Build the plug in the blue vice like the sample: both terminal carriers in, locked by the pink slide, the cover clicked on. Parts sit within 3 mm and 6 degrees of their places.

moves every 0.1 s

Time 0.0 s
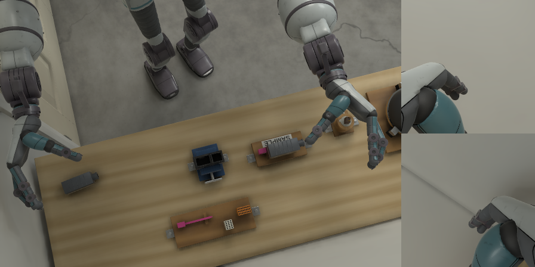C579 R414775277576505436436505424119t521486652i530630654m506630655e366792442 L579760292460494408410520538119t521513652i530370654m506370654e560812456

hold
Li499500500m500502500
Li497500500m500524498
Li494500500m500554482
Li493500499m502566454
Lm503548449
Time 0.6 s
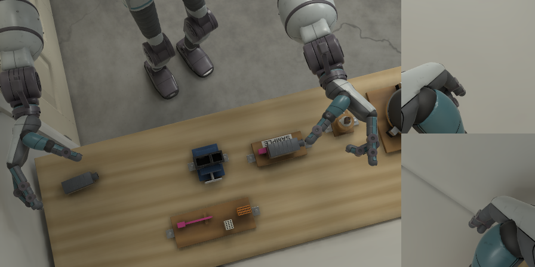C579 R414775277576505436436505424119t521486652i530630654m506630655e366792442 L579760292460494408410520538090t521514652i523373654m507435623e560812456

Lm502521463
hold
Lm500502492
Lm500500494
Ri499500500m500498500
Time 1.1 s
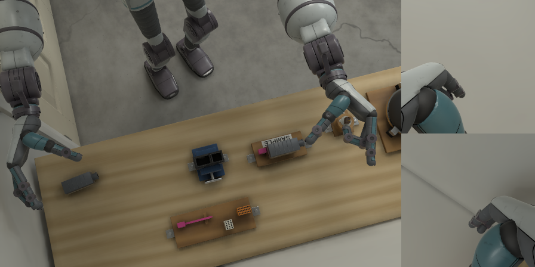C579 R414775277576505436436505424119t521486652i530630654m506630655e366792442 L579760292460494408410520538083t521514652i522375654m508446594e560812456

Ri497500500m500476498
Ri494500500m501446482
Ri493500499m502433454
Rm502452448
Rm502479463
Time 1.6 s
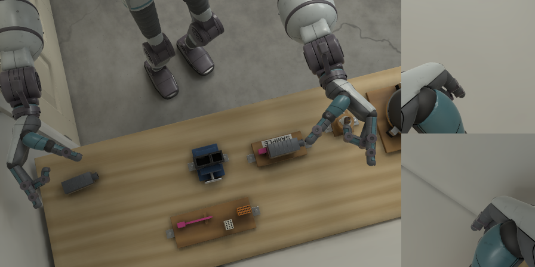C579 R414775277576505436436505424085t521486652i522626654m508557606e366792442 L579760292460494408410520538084t521514652i522375654m508445593e560812456

hold
Rm500498492
Rm500500494
B500502499
B499506496
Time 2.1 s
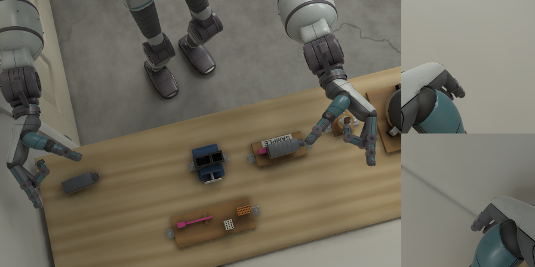C579 R413775277576505436435505424083t521486652i522625654m508554593e366792442 L579760291460494408410520538084t521514652i522375654m508445593e560812456

B497512491
B495518487
B494524484
B494528481
B493532478
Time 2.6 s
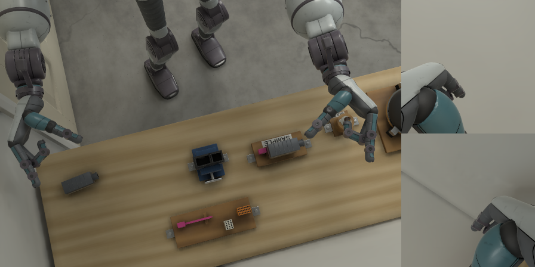C579 R413775290572505431431505428083t521486652i522625654m508555593e374792455 L579760295455494411412520543084t521514652i522375654m508445593e568812459

B492534476
B492535476
B493535476
B493534476
B493532478
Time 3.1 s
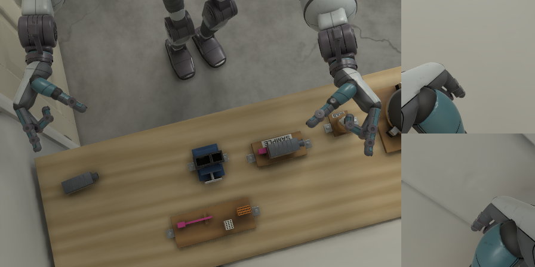C579 R414775310566505425425505434083t521486652i522625654m508555593e390792478 L580760299447494415416520551084t521514652i522375654m508445593e584812464

B493528480
B494524483
B496519486
B497514490
B498508494
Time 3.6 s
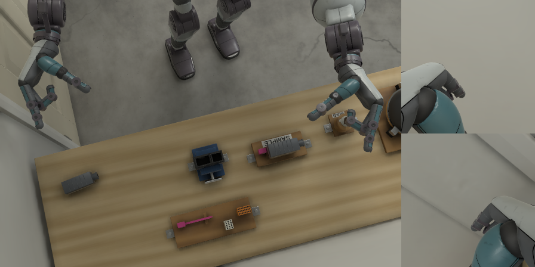C579 R415775322562505421421505439083t521486652i522625654m508555593e401792492 L580760302442494418419520556084t521514652i522375654m508445593e594812467

hold
hold
hold
Re492495501
Re484489501
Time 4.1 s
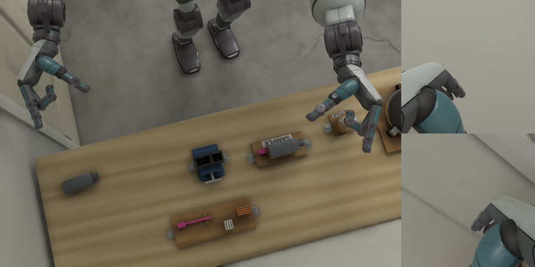C579 R414775321561505421421505439083t521486652i522625654m508555593e401791493 L580760302442494418419520556084t521514652i522375654m508445593e594812467

Re481487501
Re482487500
Re481486500
Re481486499
Re483487499
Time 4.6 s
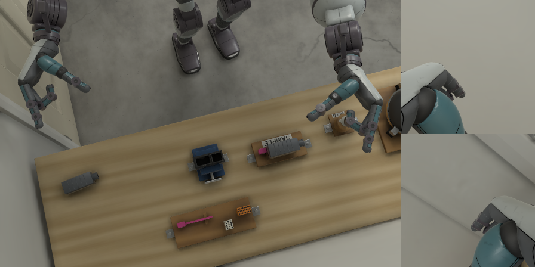C579 R414776322562506421421505439083t521486652i522625654m508555593e391784493 L580760302442494418419520556084t521514652i522375654m508445593e594812467

Re482486498
Re483486496
Re482485497
Re483485497
Re482484496
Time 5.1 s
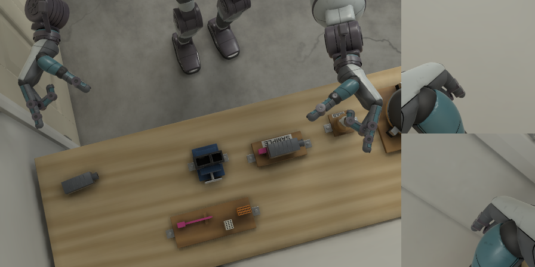C579 R415775322562505421421505438083t521486652i522625654m508555593e381776492 L580760302442494419419520556084t521514652i522375654m508445593e594812467

Re480482495
Re478479492
Rt500501500i499499500e482482493 Lt500499500i499501500
R504501500t500504501i499495500 Lt500496501i499505500
R509509502t500507501i500493500 Lt500493501i500507500
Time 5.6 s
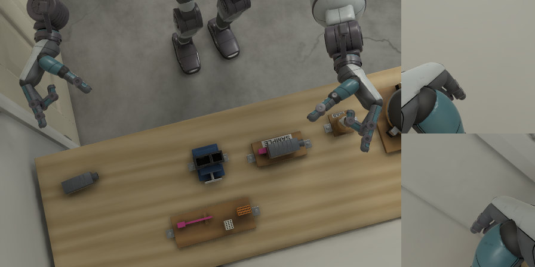C579 R416776322562506422421505438077t522489652i521619656m508555593e372768489 L580760302442494419419520556078t522511652i521381656m508445593e594812467

R518512504t500509501i500493499 L499502499502500499500t500491501i500507499
R528518506t500511501i500494499 L496503498504501499500t500489501i500506499
R538525507t500511500i500493499e532530506 L491508496507502497500t500489500i500507499
R545531508t500511500i500492500e541534506 L486512493511504495500t500489500i500508500
R548534509500500500500t500511500i500490500e548535510 L481516490516505493500t500489500i500510500
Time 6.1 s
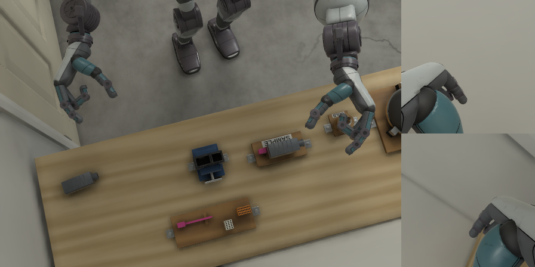C579 R435789325561505421421504439055t522506653i521607655m508555593e388783492 L574765300439509421423516561055t522494653i521393655m508445593e601809465

R549534510t500510500i500489500e554533512 L477521489520506490500t500489500i500511500
R549535510t500511500i500489500e557529513 L474525488522508488500t500489500i500511500
R549534510t499510500i500489500e564526514 L473522486522509487500t500490500i501511500
R547534510t500510500i501489500e570522516 L473523486521509486500t500490500i501511500
R545534510t500509500i501489500e574517515 L474525487520509486500t499491500i500506500
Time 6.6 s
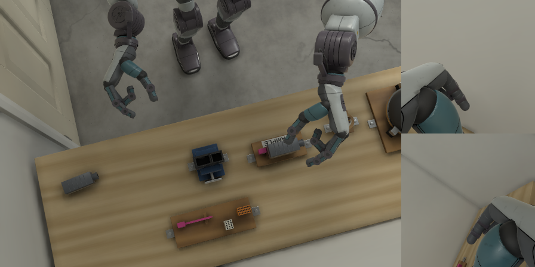C579 R462808330561505421421504439031t521521653i522590655m508554593e424799499 L560780293437550441435506576031t522479653i522410655m508445593e621794448

R541530508500500500500t500509500i500495500e566511512 L477520488518509487500t500491500i500505500
R532522506t500510500i500495500e553505508 L481515490515508489500t500500499
R517513504t500500499e529501505 L487510494509505492500t501490498i502515497m500500498
Rt501511498i502484497m500500498e506500502 Lt500499500i500502500m501500500
Rt500501500i500498500m500500501e495500500 L498500500501501499500t500497500m500500501
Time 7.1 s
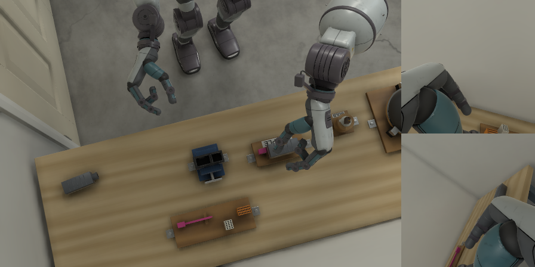C579 R474816332561505421421505439013t522532652i524577654m508554592e449802503 L553788291441568457442501582018t522470653i523418654m509446592e625785433

Rt500503500m500500501e495500499 Lt500494499i500504499m500500501
R500499500t500503500i500499500m500500501e497500499 Lt500501500i500498500
Rt500501500i500502500e498500499 Lt500501501
Re499500500
Re500500500
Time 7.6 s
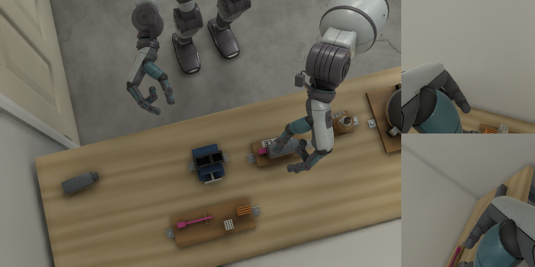C579 R474816332561505421421504439013t522534653i523581654m508554593e448802503 L553787290441568457443501582020t522470653i523415654m508446593e625785432

R500500500e500500500 Lt500499500
R501500500 L499501499501500499500
R503501500 L498502497502501497500
L497502496503501496500
L498502497
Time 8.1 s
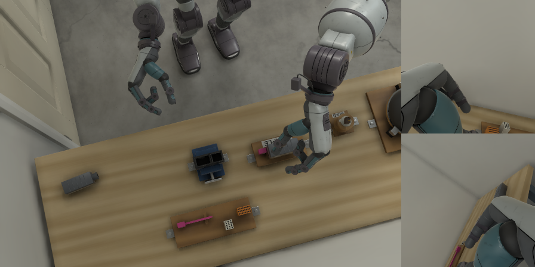C579 R474816333561505421421505439014t522534653i523582655m508554593e450802503 L552788289443572460444501583019t522470653i523414654m508446593e625784430

hold
hold
hold
L499501498501501498500
L497503496503501496500
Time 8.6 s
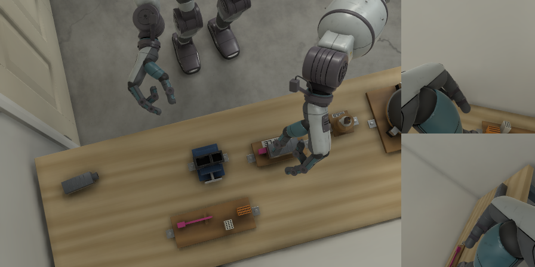C579 R474816333561505421421504439014t522534653i523582655m508554593e450802503 L552788289444573461444501583019t522470653i523414654m508446593e624783429

L494505493505502494500
L492508490506503490500
L489510485508504486500
L485514482511505483500
L481517478513506479500e479472450
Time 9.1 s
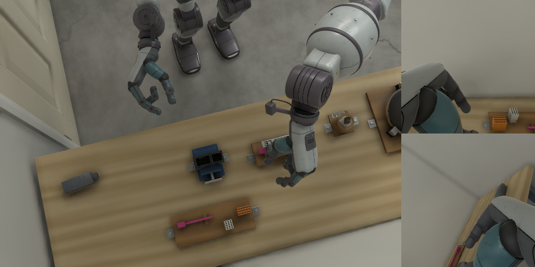C579 R474816333561505421421504439014t522534653i523582655m508554593e450802503 L547795282462590477450501587019t522470653i523414654m508446593e619776414

L479520476514507476500e472468446
L478520475514507474500e463468446
L477522475513507473500e454469448
L477522474512508472500
L477523475511508472500
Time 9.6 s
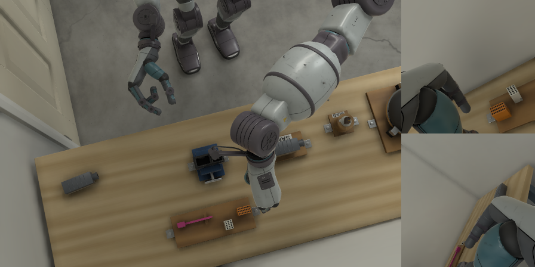C579 R474816333561505421421504439014t522534653i523582655m508554593e450802503 L537808269509599504464500593019t522470653i523414654m508446593e597759386

L476525477510507473500e438462458
L478525478509507473500e433461463
L483521480507507475500e429475476
L485523486506506480500
L490523491503504486500
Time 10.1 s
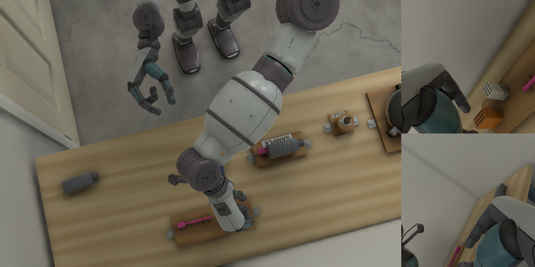C579 R474816332561505421421505439014t522534653i523582655m508554593e450802503 L529820260552584515474499597019t522470653i523414654m508446593e560745371

L494522496501503491500t500498500
L497518499500502496500t500499500
L499513501t500496499i500503499m500500499
Lt500499500i499500500m500500501
Lt500496500i500503500
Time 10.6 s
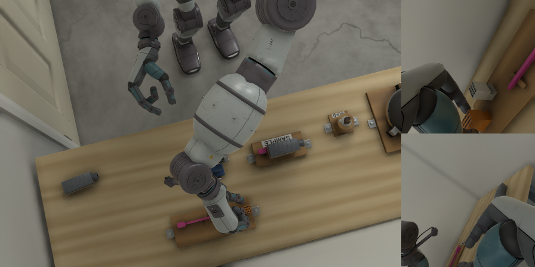C579 R474816333561505421421504439014t522534653i523582655m508554593e450802503 L528826259557581514476500597016t522467653i523415654m509446593e547747372

L500501500i500502501m500500501
Lt499496500i500503500
L499501500t499496500i500504500
Lt500496500i501505500
Lt500496500
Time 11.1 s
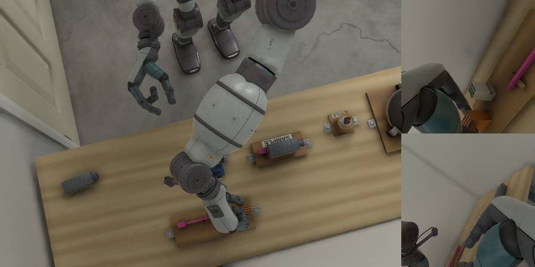C579 R474816333561505421421504439014t522534653i523582655m508554593e450802503 L528826259557581514476500597008t521461653i523421655m509446593e547747372

Lt500496500i500504500
Lt500499500i500501500
Lt501496499i501505499m500500498
Lt501492497i501509497m500501496
Lt501491497i501510497
Lt501490497i501510497m500500496
Lm500500496
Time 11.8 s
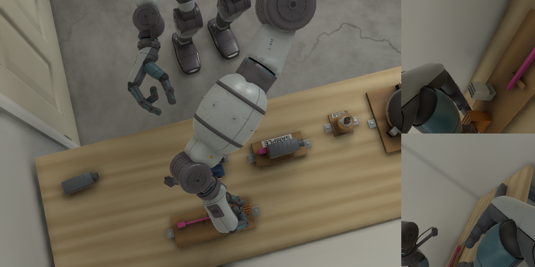C579 R474816333561505421421504439014t522534653i523582655m508554593e450802503 L528826259557581514476500597005t521460653i524423654m509446589e548747372

Lm500500496
Lm500500496
L500499500
L500495500500502500500m500500496
L500490500500505500500
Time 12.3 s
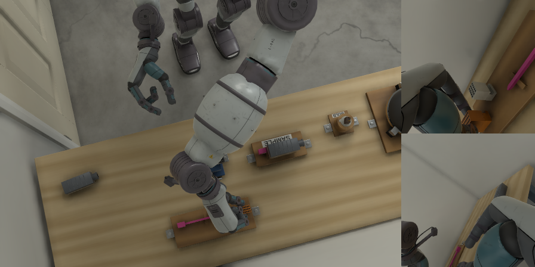C579 R474816333561505421421505439014t522534653i523582655m508554593e450802503 L528826259557581513477500597005t521460653i524423654m509446583e549747372

L500486502500513500500m500500496
L499484504500521501500e559497501
L498485509501527503500e569495504
L495486513501532505500m500498499e571494509
L493488515502535506500e568494513
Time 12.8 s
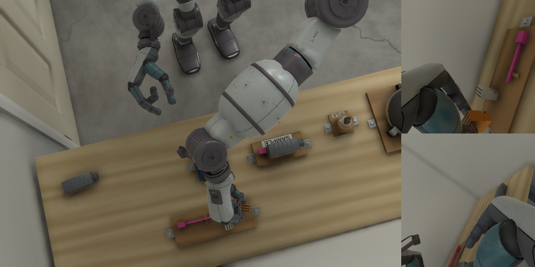C579 R474816333561505421421504439014t522534653i523582655m508554593e450802503 L526818262556582489519500598005t521459653i524423654m509445579e580745373

L492488516503535507500e561491515
L492491516504535507500e553488514
L492490515504536507500e545483512
L492492515505535506500e535477508
L493492514505534505500
